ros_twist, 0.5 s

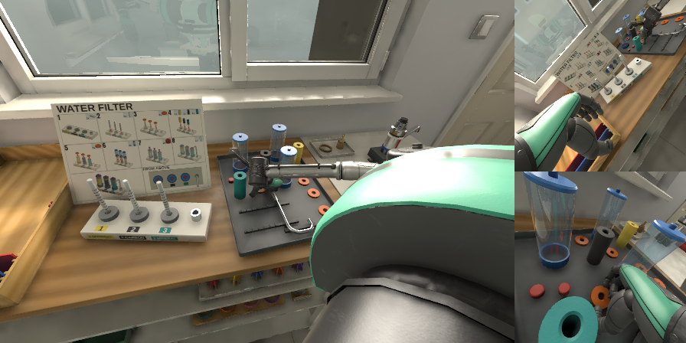R 453 -478 2, 26 2 -97, 10 -99 0, 22, tips 16 21 106, 17 72 107, 6 44 71, -10 40 63, -21 39 57. L 496 154 262, -1 0 -100, -58 81 0, 50, tips 15 -14 124, 21 -79 125, 4 -79 125, -12 -80 122, -27 -82 109. Base. Head -45 37. Camera 93 -62 542, 52 -57 -64, -71 -70 5

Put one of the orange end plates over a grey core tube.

right_twist: {linear: {x: -0.003, y: 0.006, z: 0.034}, angular: {x: 0.00, y: 0.00, z: 0.00}}
right_gripper: {position: 0.007}
right_thumb: {thumb_x: 0.000, thumb_y: 0.000, thumb_z: 0.000}
right_index: {index_x: -0.001, index_y: -0.003, index_z: 0.002}
right_middle: {middle_x: 0.000, middle_y: 0.000, middle_z: -0.009}
right_ring: {ring_x: 0.000, ring_y: 0.000, ring_z: -0.007}
right_little: {little_x: -0.001, little_y: 0.001, little_z: -0.005}
left_twist: {linear: {x: 0.000, y: 0.000, z: 0.000}, angular: {x: 0.00, y: 0.00, z: 0.00}}
left_gripper: {position: 0.050}
left_thumb: {thumb_x: 0.000, thumb_y: 0.000, thumb_z: 0.000}
left_index: {index_x: 0.000, index_y: 0.000, index_z: 0.000}
left_middle: {middle_x: 0.000, middle_y: 0.000, middle_z: 0.000}
left_ring: {ring_x: 0.000, ring_y: 0.000, ring_z: 0.000}
left_little: {little_x: 0.000, little_y: 0.000, little_z: 0.000}
cmd_vel: {linear: {x: 0.000, y: 0.000}, angular: {z: 0.000}}
head: {pan: 0.00, tilt: 0.00}
